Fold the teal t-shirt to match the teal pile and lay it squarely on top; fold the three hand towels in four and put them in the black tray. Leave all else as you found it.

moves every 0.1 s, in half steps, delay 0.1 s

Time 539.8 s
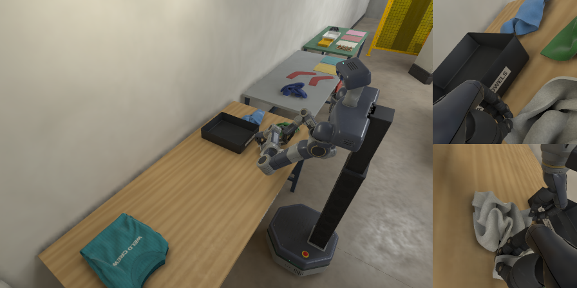C540 R631780592500600500406500467000t518546622i525556625m506554624r490543556l478542551e681761542 L583781587499600502551502414000t516455622i521443625m504446624r490457556l478458551e573738488

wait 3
L501500498
hold
hold
R497486490500494503500 L498486496500510500500
R494472481498486506500 L495470496500520500500
R493462477497484508500 L491460496500524500500
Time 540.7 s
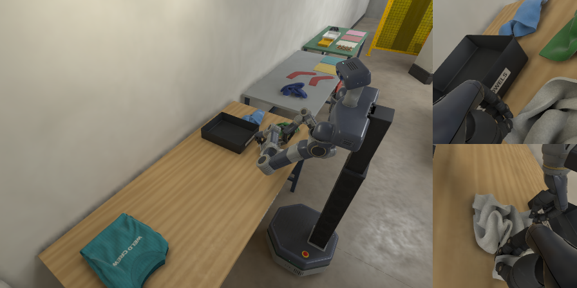C540 R630778591499600499407498463000t518546622i525556625m506554624r490543556l478542551e682761543 L582779586499600502547502412000t516455622i521443625m504446624r490457556l478458551e572737487

R491458476497484508500 L489456494500526500500
R489456472494480508500 L488452496500530500500e470462490
R487454468494478511500 L485450496498532499500
R484450465494480511500 L482446494498534499500
R481446463494480508500e543498593 L480442493501534498500
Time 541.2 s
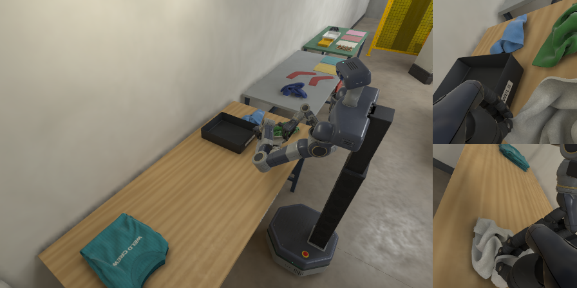C540 R627766584491599494416489447000t518546622i525556625m506554624r490543556l478542551e688762554 L579767586500600501520501402000t516455622i521443626m504446624r490457556l478458551e565728484

R477444460495480506500 L478440493506534499500
R475442461495482506500 L476440495511534498500i499521490
R471440458494484505500 L473438492512534497500
R471438455494484505500 L470438493512534497500
R469438454495484506500 L468438493512532497500
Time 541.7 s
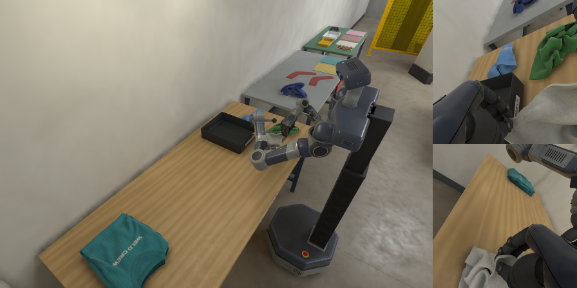C540 R619750572488599488427483434000t518546622i525556625m506554624r490543556l478542551e695758582 L572750584503600509488509401000t516455622i521443626m504446624r490457556l478458551e560721480

R468440453495484506500 L469440494512532497500
R469442454494484505500 L468442496512532497500e490476507
R468444456495486504500 L468444496510530497500
R470446457496486505500 L468446496510528497500
R471448458496486505500 L471450495510526497500
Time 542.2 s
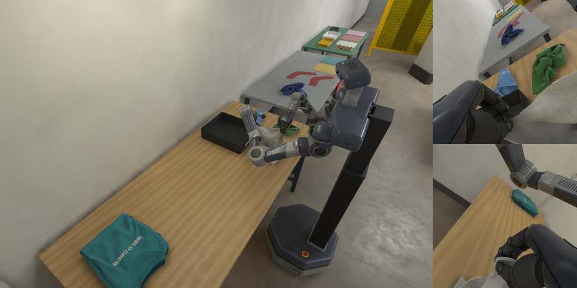C540 R610734560487598482438478425000t519546622i525556625m506554624r490543556l478542551e681748604 L563734584509598518460520411000t517455622i521443626m504447624r490457556l478458551e557715481

R473454462495488504500 L471454495508524499500
R477460467495492504500 L475460496508520499500
R487476480498496503500 L487476498504512498500
hold
hold
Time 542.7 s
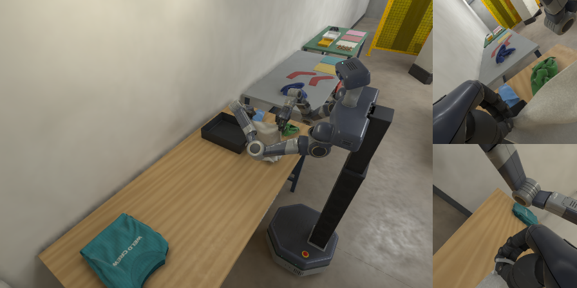C540 R604724552486597479445474420000t519546622i525556625m506554624r490543556l478542551e667739611 L556724584515596522446527420000t517455622i521443626m504447624r490457556l478458551e556710486

hold
hold
hold
hold
R502500497
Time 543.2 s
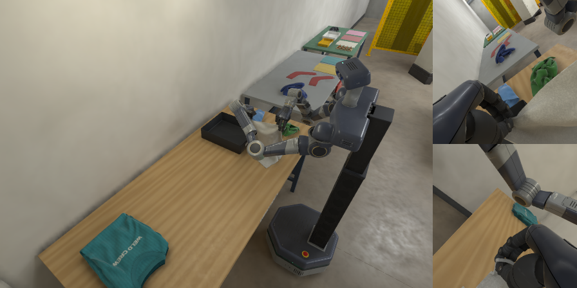C540 R604724552486597478445474420000t519546622i525556625m506554624r490543556l478542551e667739610 L556724584515596522446526420000t517455622i521443626m504447624r490457556l478458551e556710486

hold
hold
R503500500
hold
hold
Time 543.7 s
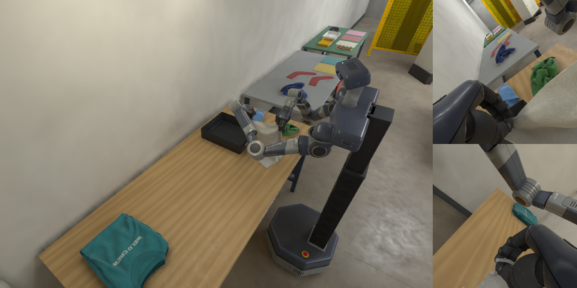C540 R604724552486597478445474421000t519546622i525556625m506554624r490543556l478542551e667739610 L556724584515596522446526420000t517455622i521443626m504447624r490457556l478458551e556710486

hold
hold
hold
hold
R501498498
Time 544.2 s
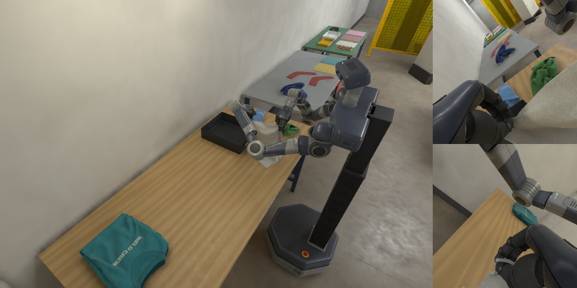C540 R604724552486597478445474420000t519546622i525556625m506554624r490543556l478542551e667739610 L556724584515596522446526420000t517455622i521443626m504447624r490457556l478458551e556710486

R501494498e501490506 L501494498
R501486498e502482504 L501486498e498482499
R501476498e502474501 L503474500e498472499
R502466497e501468498 L504466498e502466501
R504458498e498460499 L504458498e500460503
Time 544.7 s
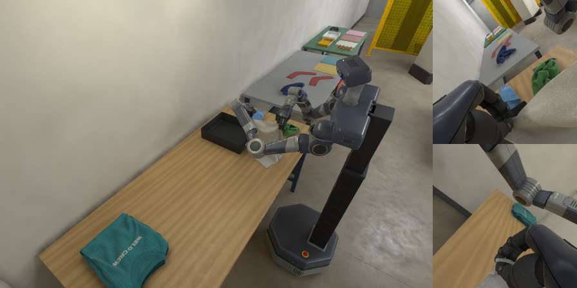C540 R604720552486597478445474420000t519546622i525556625m506554624r490543556l478542551e667735611 L556720584515596522446526420000t517455622i521443626m504447624r490457556l478458551e556706486

R503450500e495454504 L501450498e499456504
R501448498e491452506 L501448498e499456504
R501458498e497458500 L503458500e500460503
R501460498e500460500 L503458500e500460503
R503460500e501462498 L502460497e502460501
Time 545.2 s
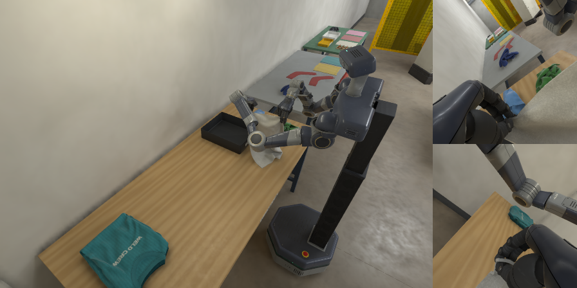C540 R604709552486597479445474420000t519546622i525556625m506554624r490543556l478542551e666723612 L556709584515596522446526420000t517455622i521443626m504447624r490457556l478458551e556694486

R503460500e501460498 L502460497e500460500
R502458497e500458500 L501458498e500460503
R502456497e497458500 L501456498e500458503
R501460498e500460500 L503460500e500460503
R501460498e500460500 L503458500e500460503
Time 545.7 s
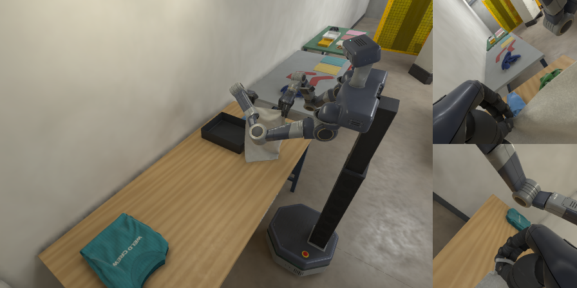C540 R604696552486597478445474420000t519546622i525556625m506554624r490543556l478542551e666712612 L556696584515596522446526420000t517455622i521443626m504447624r490457556l478458551e556683486

R503462500e501462498 L502460497e500460503
R503460500e500460500 L502460497e500460500
R501458498e497460500 L502458497e500460503
R502462497e498462499 L503460500e500462503
R504464498e501464498 L503464500e500462503
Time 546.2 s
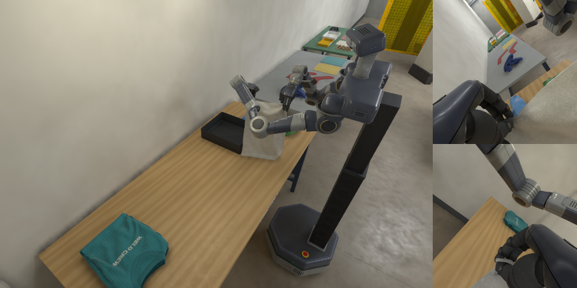C540 R604685552486597478445474420000t519546622i525556625m506554624r490543556l478542551e666701612 L556685583515596522446526420000t517455622i521443626m504447624r490457556l478458551e555672486

R503460500e500462500 L501460498e500462503
R501460498e499460502 L501458498e500460503
R501462498e500462500 L504462498e500462503
R503462500e501462498 L504462498e502462501
R504462498e502462497 L502462497e502462501
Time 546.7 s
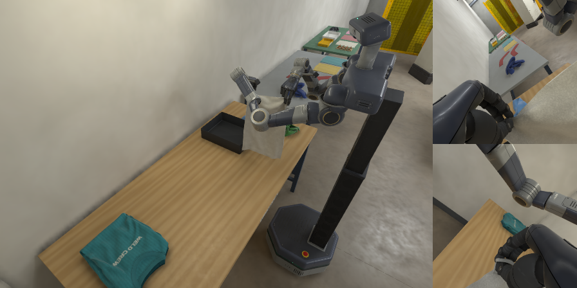C540 R604675552486597478445474420000t519546622i525556625m506554624r490543556l478542551e666690612 L556675584515597522446526420000t517455622i521443626m504447624r490457556l478458551e555661486

R502470497e506466495 L501468498e502464501
R501478498e505476494 L501478498e502474501
R501488498e501488498 Le502486501
Re499496502 L503496500
hold
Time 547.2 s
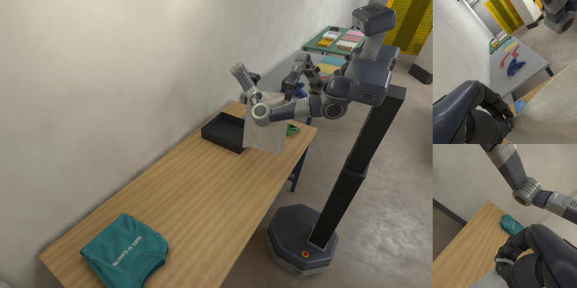C540 R604669552486597478445474420000t519546622i525556625m506554624r490543556l478542551e668683611 L556669584515596522446526420000t517455622i521443626m504447624r490457556l478458551e556654486

hold
hold
hold
hold
L502498497
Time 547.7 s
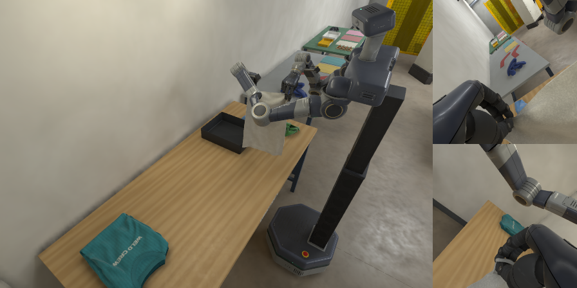C540 R604669552486597478445474420000t519546622i525556625m506554624r490543556l478542551e668683611 L556669584515596522446526420000t517455622i521443626m504447624r490457556l478458551e556654486

hold
hold
hold
hold
hold
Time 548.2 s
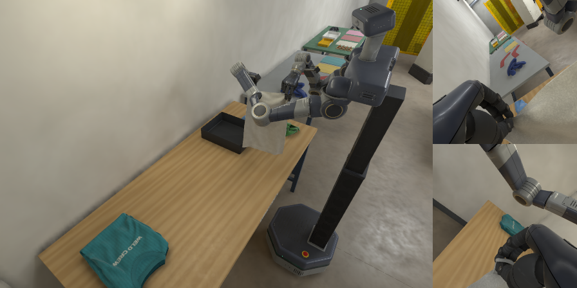C540 R604669552486597478445474420000t519546622i525556625m506554624r490543556l478542551e667683611 L556669584515596522446526420000t517455622i521443626m504447624r490457556l478458551e556654486

hold
hold
hold
hold
hold
